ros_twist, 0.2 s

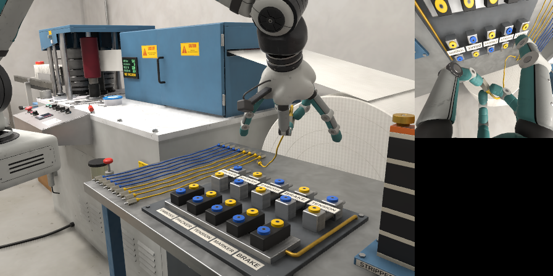R 387 -538 1031, 55 9 -83, 82 14 55, 20, tips 0 -17 132, 89 -29 145, 12 14 133, -12 14 133, -89 -29 145. Base. Camera -288 -756 1189, 82 50 -26, 51 -86 -3

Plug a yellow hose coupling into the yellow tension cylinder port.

twist: {linear: {x: 0.038, y: -0.184, z: -0.168}, angular: {x: 0.06, y: -0.28, z: 0.21}}
gripper: {position: 0.005}
thumb: {thumb_x: 0.000, thumb_y: 0.000, thumb_z: 0.000}
index: {index_x: 0.000, index_y: 0.000, index_z: 0.000}
middle: {middle_x: 0.000, middle_y: 0.000, middle_z: 0.000}
ring: {ring_x: 0.000, ring_y: 0.000, ring_z: 0.000}
little: {little_x: 0.000, little_y: 0.000, little_z: 0.000}
cmd_vel: {linear: {x: 0.000, y: 0.000}, angular: {z: 0.00}}
